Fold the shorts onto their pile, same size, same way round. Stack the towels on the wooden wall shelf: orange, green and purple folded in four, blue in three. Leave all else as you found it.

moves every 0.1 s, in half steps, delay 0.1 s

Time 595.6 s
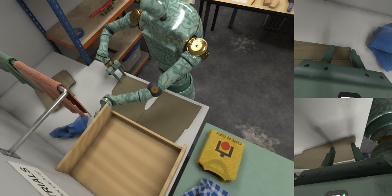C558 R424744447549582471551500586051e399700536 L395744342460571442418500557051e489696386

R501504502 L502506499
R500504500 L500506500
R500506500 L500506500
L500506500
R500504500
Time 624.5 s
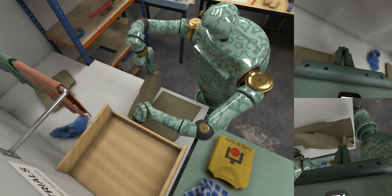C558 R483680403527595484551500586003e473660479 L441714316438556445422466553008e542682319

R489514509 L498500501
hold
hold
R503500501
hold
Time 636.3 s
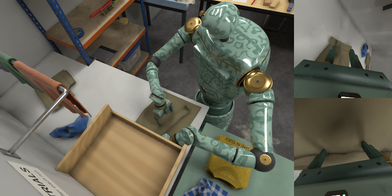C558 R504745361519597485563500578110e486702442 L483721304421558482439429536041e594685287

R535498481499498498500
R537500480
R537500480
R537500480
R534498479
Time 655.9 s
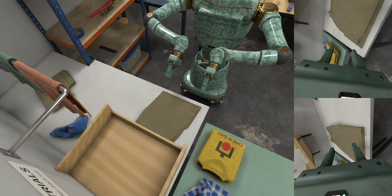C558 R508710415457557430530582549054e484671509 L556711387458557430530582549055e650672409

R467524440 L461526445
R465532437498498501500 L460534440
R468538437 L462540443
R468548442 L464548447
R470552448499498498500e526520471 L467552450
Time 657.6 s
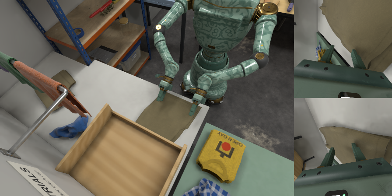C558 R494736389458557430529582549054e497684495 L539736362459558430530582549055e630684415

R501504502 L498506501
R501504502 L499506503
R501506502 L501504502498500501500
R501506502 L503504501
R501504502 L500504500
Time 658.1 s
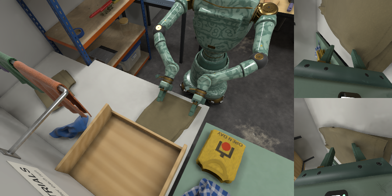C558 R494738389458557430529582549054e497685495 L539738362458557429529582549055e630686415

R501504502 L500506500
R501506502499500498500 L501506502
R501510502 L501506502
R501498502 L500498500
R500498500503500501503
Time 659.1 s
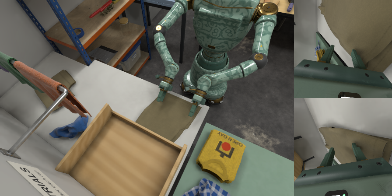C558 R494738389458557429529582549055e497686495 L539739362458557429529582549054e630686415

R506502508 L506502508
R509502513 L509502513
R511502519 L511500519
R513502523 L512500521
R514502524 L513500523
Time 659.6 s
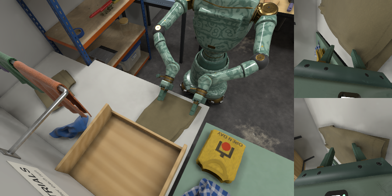C558 R495738392458557429529582549055e495686498 L541739365458557429529582549054e633687414

R514504524502500499500 L513500523
R514504524 L513500523
R514504524 L512500521
R514504524 L512500521
R516504523 L512500521
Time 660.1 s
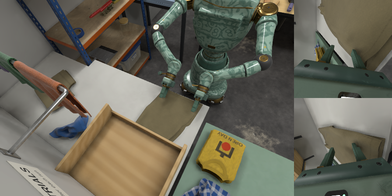C558 R498738397458557429529582549055e493687501 L544739370458557429529582549054e636688414

R514504524 L512500521
R514504524 L512500521
R513504523 L512500521
R513504523e491496508 L513500523
R513504523 L513500520e512496497
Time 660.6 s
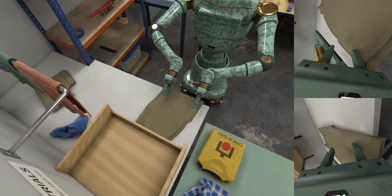C558 R502738402458556429529583548055e491688504 L547739376458557429529582549054e640689413

R512504521 L511500517
R510504515 L506500513
R507504510
R503504505 L501500502
hold
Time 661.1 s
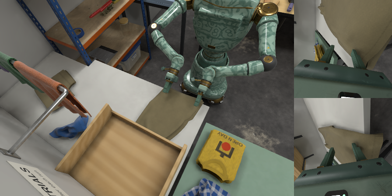C558 R504738405458556429529583548055e490687505 L549739379458557429529582549054e642689413

hold
hold
hold
hold
hold
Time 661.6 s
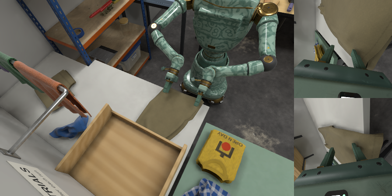C558 R504738406458556429529583548055e490687505 L549739379458557429529582549054e642689413

hold
hold
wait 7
R504490507502500499503 L503486505500500500504
R508478512502500499510 L508474512498500501511
R516472528495500503500 L515468526493500504500
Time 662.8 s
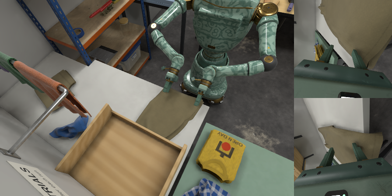C558 R504737406458557429529582549065e489687505 L549738380458557429529582549065e642688413

R526474545490500507504 L523470542488500508504
R531482557487500509500 L531476554487500509500
R532488558487500509505 L533482557485500510505
R532492558486500507500 L533490557484500508500e523522506
R533494557484500508507 L532492555482500509507
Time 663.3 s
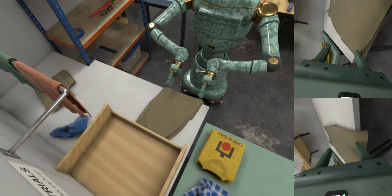C558 R511732419455547424524588541074e486690512 L557732392454546424523589540074e649691413

R528506553480500513500e503534522 L529502550479500512500
R527520544477500516504 L526518543477500513504
R519536533477500513500 L519538533477500513500
R514550522479500512503 L514552524477500513503
R508560512480500513500 L506560513479500512500e490544524
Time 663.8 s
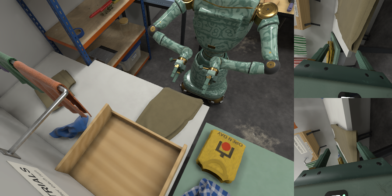C558 R517737430451527417514596523088e487700518 L563736402450527417513596523088e653701416

R501560502482500512500 L501560502481500511500e481536522
R490550485485500510500 L490548485483500511500
R480538470486500507500e519512478 L481536472487500509500
R472522454e513496469 L474520457
R467506447e509484470 L473508453498500501500
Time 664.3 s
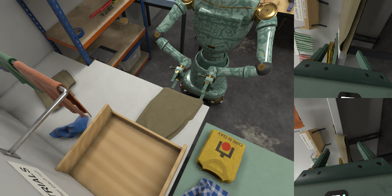C558 R515750426449510414505600508088e494709516 L561749399449509415504600508088e649710422

R472498454 L478498460
R481500467 L484498472
R489500483 L492500484
R497498495 L497498495
hold
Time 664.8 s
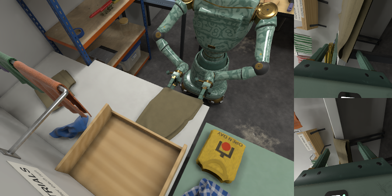C558 R510750417449510414505599508088e496706511 L556750391449509414504600508088e644707421

hold
R500498500498500501493 L500498500500500500493
R499496498498500501481 L500496500498500501481
R500494500499500503500 L500494500
R499490498498500504487 L500492500497500499487
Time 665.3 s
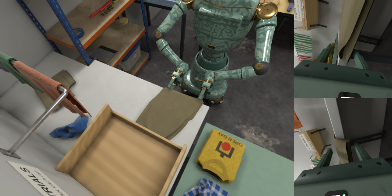C558 R510749417449509414505600508069e496706511 L556749391449508414503600507069e644707421

R499490498497500502500 L500492500497500499500
R499492498497500502488 L500492500497500502488
R500492500497500502500 L500494500497500502500
R500494500497500502487 L500496500497500499487
R501494502 L500496500
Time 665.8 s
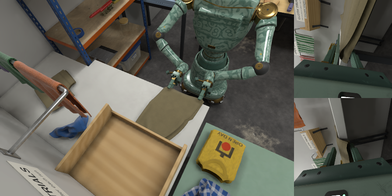C558 R509747417449506414502600505032e496706511 L556748391449506414503600505032e644707421

R501496502500500500487 L500496500500500500487
R501496502
R500496500502500499491 L501498502502500499491
R500496500
R501498502502500499495 L501498502500498500495
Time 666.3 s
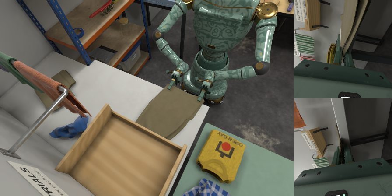C558 R510747417449506414503600505010e495706511 L556747391449507414504600505009e644707421

R501498502502500499495
L501500502502500499500
hold
hold
hold
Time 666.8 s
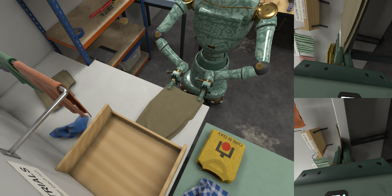C558 R510746417449507414503600506006e495705511 L556747391449507414504600506005e644707421

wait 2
R507496510503500498500 L506492508503500501500
R512490521508500494500 L511484517508500497500
R519482533513500491500e477482516 L519476528514500493500e522482486
R523474538519500489500 L521468534518500491500
R523470538523500487500 L521468534521500488500
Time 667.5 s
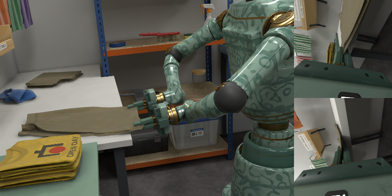C518 R474614566402515484515599502006e532574640 L484614514402516485515599503005e559575461

R540470506505500472500 L536470506505498474500
R536470506505500472500 L536472506505500472500
R534472504503500472500 L534472505505500472500
R532470503503502472500 L532470505505500472500e497476486
R530470503505502472500 L530470505505500472500e493474489
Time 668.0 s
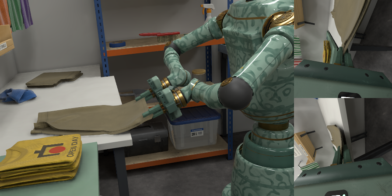C518 R484607568409540485539592506006e532568647 L493607515409539486538592507005e560570455

R528468505505500472500 L528470505505500470500
R528468505505500472500 L526470503503500470500
R526464505505500472500e488464503 L526468503503500470500
R524466504505502470500 L524466504505498472500
R522464504505502470500 L524466504505498472500
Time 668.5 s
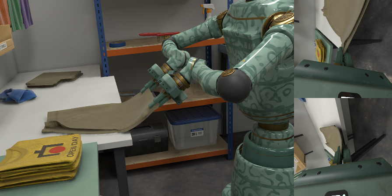C518 R491598569422561487561579510006e530562649 L500598516422561488561579510005e559564452

R524464502505500470500 L522464504505500470500
R524462502505500472490 L522462504505500470500
R522460504505502472500 L522462504505500470500
R520460504505502470500 L522462504505500470500
R518460502503500470500 L520460502505500472500
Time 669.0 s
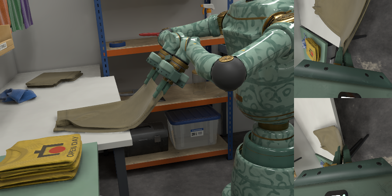C518 R496589570440580491578561513005e526551648 L505589517440579491578561513005e555555452

R514466501502500476500 L516466502504500476500
R510474501504500482500 L510474501504500482500
R506486501 L506486503501500490500
R504494500500500496500
hold
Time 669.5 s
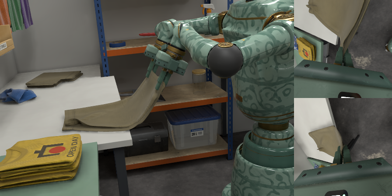C518 R499583570453588493587547515005e525542647 L508583518453588493587547514005e553546453

hold
R510496501500500498500 L512496501500500498500
R520494504500502496500 L520494502501500494500
R522488504501502490500 L522490504503500488500
R514486503502502482500 L514488503504500482500
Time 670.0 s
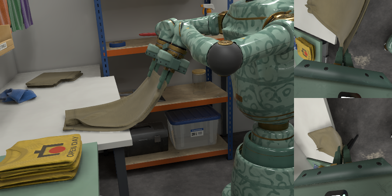C518 R501582570455589493588545514005e525541647 L510582518455589493588545514005e553544453

R498484500502500478500 L498486500504500478500
R482484496502500478500 L480486496504500476500
R468486495502500480500 L468488495504500480500
R462490494502500484500 L464490494501500486500
R466492495501500490500 L470492495501500490500
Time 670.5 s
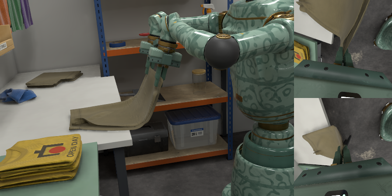C518 R497579570472596495595528515005e524537645 L507579517472596496595528516005e551540454

R476494498501500494500 L478494496501500494500
R490496499 L488496497
R498496500
hold
hold
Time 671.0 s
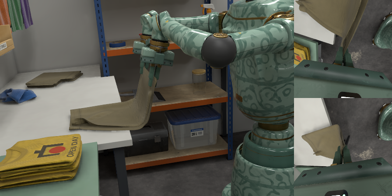C518 R493578569476597496596524515005e523537642 L502578517476597496596525516005e549540457

hold
L502498500500500498500
B501500500
B503500500
R500500500 B506500500
L500500500 B509500500
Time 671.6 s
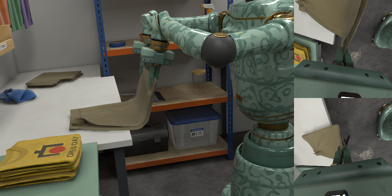C518 R493578569476597496596524515005e522537642 L502578517476597496596524516005e549539457

B511500500
B513500500
B515500500
B516500500
B518500499
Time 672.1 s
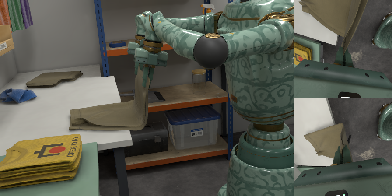C518 R487578568476597496596524515005e516537641 L496578516476597496596524516005e543540456

R502498500 B520500499
B521500500
B522501500
B522501500
B523500499
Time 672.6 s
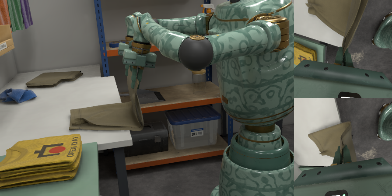C518 R476578567476597496596524515005e506537640 L486578514476597496596524515005e533540454

B523500500
B523500500
B522500500
B521500499
B520500499
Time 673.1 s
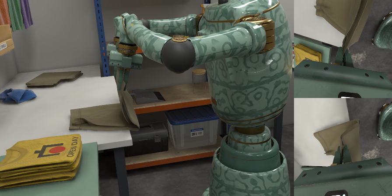C518 R465578565476597496596524515005e495537638 L474578512476597496596524515005e521540452

B519500500
B518500500
B516501500
B514501500
B512500500
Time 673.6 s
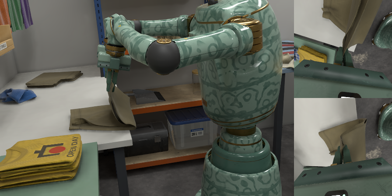C518 R455578564476597496596524515005e485537636 L464578511476597496596524515005e511540451

B510500500
B507500500
B505500500
hold
hold
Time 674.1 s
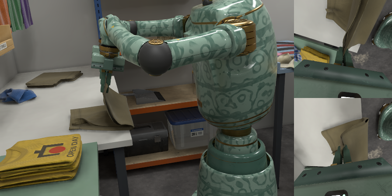C518 R450578563476597496596524515005e480537636 L460578510476597496596524515005e506540450

hold
hold
hold
R498508500500500496500 L498508500500500496500
R494516499501500490500 L496518498501500490500
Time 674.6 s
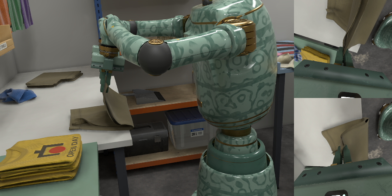C518 R450578563476597496596524515005e480537636 L459578510476597496596524515005e506540450

R490528497504500484500 L494530497504500484500
R486536497504500482500 L492536497504500482500
R486540497504498480500 L490538497504500480500
R488538497502500480500 L492540497502500480500
R490538497502500480500 L492538497502500480500
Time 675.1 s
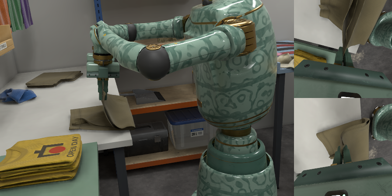C518 R447586562489599498598511515005e479541631 L457586510490599499598510516005e505544453

R488538499504500480500 L492538497504500480500
R488536499504500480500 L492536499504500480500
R490534499502500478500 L492534499504500478500
R492530499502500480500 L492532499502500478500
R492530499504500480500 L492532497502500480500
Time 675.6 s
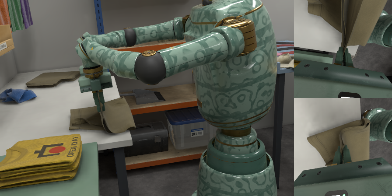C518 R444596561509600501598491516005e478545623 L455596509509600502598491516005e502548459

R492532499504500480500 L492532497504500480500
R492534497504500480500 L494534497504500480500
R492538499504500480500 L494538499504500480500
R494540499504500482500 L496540500502500480500
R496534500501500486500 L496534500502500484500
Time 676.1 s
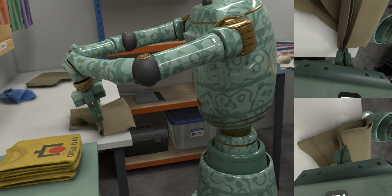C518 R442605561527596505595472515005e478549612 L453605509527596505595472515005e499552468

R498522500501500490500 L498524500501500490500
R502510500 L502512500
R502502500
hold
hold
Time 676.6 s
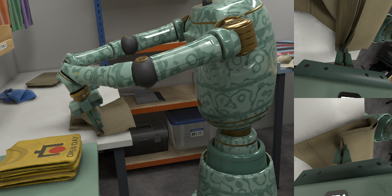C518 R442611561535594506592465515005e478552605 L452611509535594506592465515005e498554474

R510500501500500498500 L510500501
R520502504500500498510 L518500502498500500510
R520504504500500502505 L518502502498500502505
R512504503499500508512 L510502501499500508508
R500502500499500512500 L500502500499500512500
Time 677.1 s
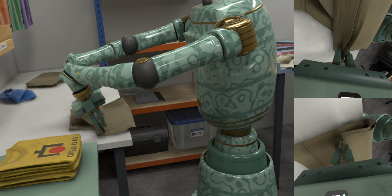C518 R444611561534594505593465515010e478553609 L455611509534594505593465515010e499555471

R492502497499500514524 L490500499499500514515
R486502497497500514500 L484500496497500514500
R484502498496500516500 L484500496496500516500
R484500498496500522500 L484500498498500522500
R484498496495500526504 L484500498497500526504
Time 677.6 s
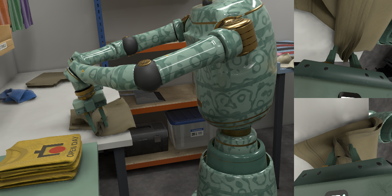C518 R442612561523597504596477515036e478554614 L452612509523597503596477516036e501556468

R484498496495500528500 L484498496495500528500
R484498496495500528500 L482498496495500528500
R482498496495500528500 L480498498495500528500
R480498498497500528504 L480498496495500528504
R476498498497500528500 L476496496495500530500
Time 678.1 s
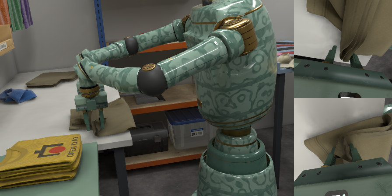C518 R436612560496600499599504515044e480556622 L447612508496600499599504516044e504559461

R470496495495498528500 L470496495495500528500
R461494492496498524500 L460496494496500524500
R454494493496500520500 L454494493498500520500
R458488494496500520500 L459486492498500520500
R466476495498500522500 L467476493496500522500
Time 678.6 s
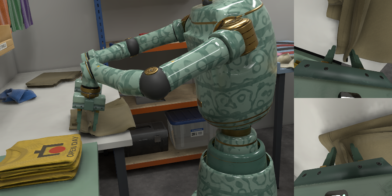C518 R428611559476597496596524515044e480557623 L438611507476597496596524515044e505560460

R480462496498500518500 L480462496496500518500
R490454497499500512500 L490454499499500512500
R494452499499500510500 L496450500499500510500
R496452500497500508500 L498452500499500508500
R498452500497500506500 L498452500499500506500
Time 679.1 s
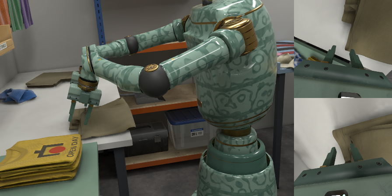C518 R422602558463593495592537515044e480554624 L433602506463593494592538515044e505557458

R500452500499500506500 L498452500499500506500
R500462500 L498460500
R500472500500500502500 L500470500498500502500
R500484500500500502500
hold
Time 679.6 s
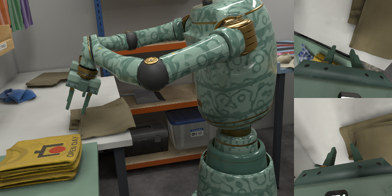C518 R422592558459591494590541514044e479549626 L432591505459591493590541514044e504552457

L502498500
hold
R502498502 L500498502
R505496509500500498500 L495500514
R510494515 L487500529
R517492526500500496500 L477504546502500498500
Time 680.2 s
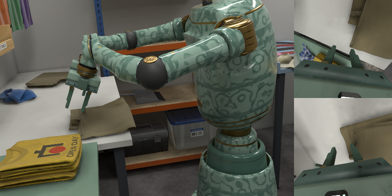C518 R422591558459591494590541515044e479549627 L432591506459591493590542514044e503552458

R521490534501500494500 L470506557
R524490539501500494500 L467512563500500498500
R524490539501500494500 L469516565500500498500
R524492537501500494500 L473520566500500498500
R524492537501500492500 L473524564502500498500
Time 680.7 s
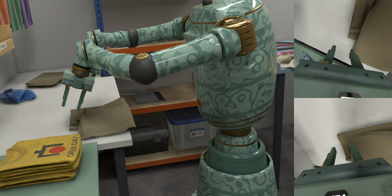C518 R427589567463593494591538515044e481547635 L424593521461592493591539515044e497552475

R526494537501500492500 L475530562502500498500
R526494537501500494500 L480536560
R526494537501500494500 L484544555500500500500
R526494537503500494500 L487552545
R526496537503500492500 L491546533
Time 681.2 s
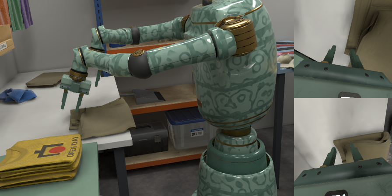C518 R433587577468594494593533515044e484546645 L418602536463593494592537515044e496552495

R526498537501500492500 L494534521
R526496537501502494500 L498522504
R527498535501500494500 L503512488
R527498535501500494500 L505506472
R529500535501500494497 L506506464
